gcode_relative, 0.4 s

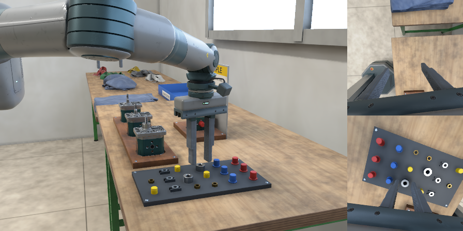R 596 -346 45, 0 0 -100, -98 -19 0, 36. L 449 492 214, 0 1 -100, 99 10 0, 95. Base. Camera 310 -1114 368, 26 93 -25, 96 -27 -1

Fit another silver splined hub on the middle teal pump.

T1 G91 G1 X0.1 Y0.2 Z-12.7
